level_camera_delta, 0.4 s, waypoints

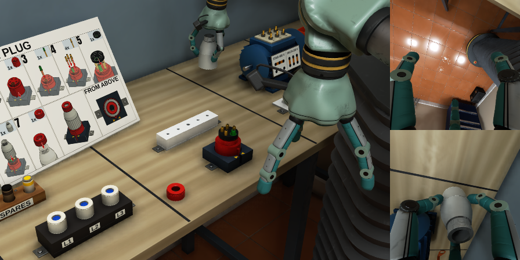R 53 622 1450, -11 99 5, -43 -9 90, 53, tips 0 -33 146, 30 18 146, -29 17 146. L 169 423 590, 0 100 0, -7 0 100, 142, tips 0 82 147, 71 -41 147, -71 -41 147. Camera 729, 1 53 85, 100 -2 0

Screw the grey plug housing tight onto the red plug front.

R514470361500441499485t500522492i474483488m526485488 L500500500
